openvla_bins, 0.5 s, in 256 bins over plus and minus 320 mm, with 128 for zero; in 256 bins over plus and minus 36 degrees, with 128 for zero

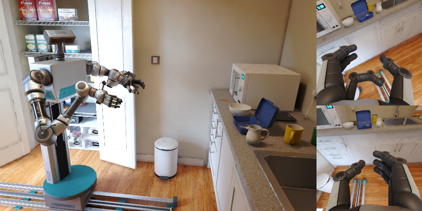R -238 -21 1359, 94 35 3, -8 32 -94, 19, tips 0 -19 145, 23 18 146, 0 17 146, -23 18 147. L -134 -113 1627, 83 51 -22, -51 55 -67, 55, tips 0 35 145, 23 -38 146, 0 -37 146, -23 22 98. Base. Camera 1493, 1 -95 -32

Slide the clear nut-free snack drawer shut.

128 128 128 128 128 128 39 128 128 128 128 128 128 128 128 128 128 128 128 128 128 128 128 128 128 111 128 128 128 128 128 128 128 128 128 128 128 128 94 120 134
